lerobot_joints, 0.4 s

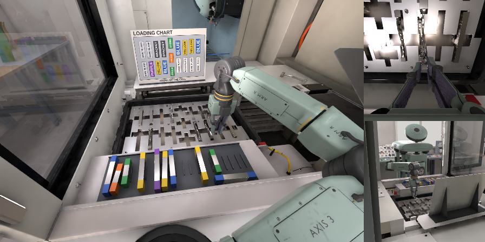R joints 81 103 -78 105 -74 98 26, 649 -211 124, 0 1 -100, 0 -100 -1, 13. Torso joints 616. Base. Head -8 41. Camera 240 -12 542, 75 -10 -66, -14 -99 0
{"j1.pos": 80.9, "j2.pos": 103.4, "j3.pos": -78.3, "j4.pos": 104.5, "j5.pos": -73.6, "j6.pos": 97.6, "j7.pos": 26.1, "grip.pos": 11, "t1.pos": 616.4, "forward.pos": 0.0, "left.pos": 0.0, "turn_left.pos": 0.0, "pan.pos": -7.8, "tilt.pos": 41.1}

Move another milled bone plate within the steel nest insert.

{"j1.pos": 83.1, "j2.pos": 101.4, "j3.pos": -81.2, "j4.pos": 102.0, "j5.pos": -76.9, "j6.pos": 96.0, "j7.pos": 20.4, "grip.pos": 0, "t1.pos": 617.2, "forward.pos": 0.0, "left.pos": -0.1, "turn_left.pos": 0.0, "pan.pos": -7.8, "tilt.pos": 41.1}
